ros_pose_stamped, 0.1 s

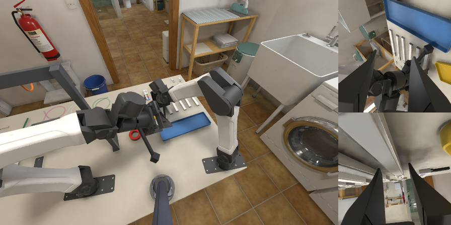R 452 -49 14, 68 13 -72, -20 98 -1, 40. L 183 -43 189, 42 -69 -59, 16 70 -70, 52. Camera -86 -13 638, 60 -10 -79, -17 -99 0
right_pose: {position: {x: 0.4518, y: -0.0495, z: 0.0140}, orientation: {x: -0.095, y: 0.922, z: 0.035, w: 0.374}}
right_gripper: {position: 0.0400}
left_pose: {position: {x: 0.1825, y: -0.0428, z: 0.1891}, orientation: {x: -0.009, y: 0.892, z: -0.389, w: 0.230}}
left_gripper: {position: 0.0517}

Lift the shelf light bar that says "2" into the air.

right_pose: {position: {x: 0.4533, y: -0.0481, z: 0.0131}, orientation: {x: -0.093, y: 0.920, z: 0.037, w: 0.379}}
